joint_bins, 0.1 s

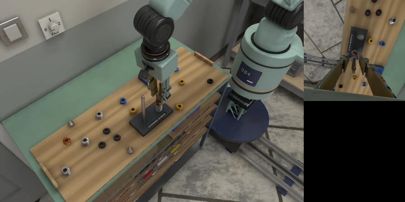R joints 9 32 104 -2 49 -12, 723 -122 138, -11 -1 -99, 6 -100 0, 42. Torso joints 86. Camera 1145 269 858, -42 -43 -80, -72 69 0

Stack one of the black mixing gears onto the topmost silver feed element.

128 126 125 128 132 128 60 128
